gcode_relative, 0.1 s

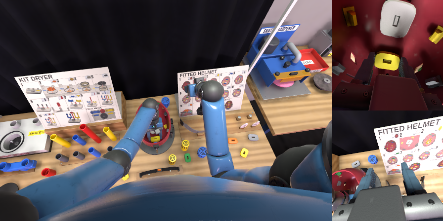R 533 -199 346, 64 2 -77, 4 -100 0, 57. L 414 9 85, -37 0 -93, 2 -100 0, 53. Base. Head -8 61. Camera 95 -9 964, 48 -7 -88, -14 -99 0

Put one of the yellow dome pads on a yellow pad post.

T2 G91 G1 X-0.7 Y0.4 Z-0.4 A0.0 B0.0 C0.0 S42.8
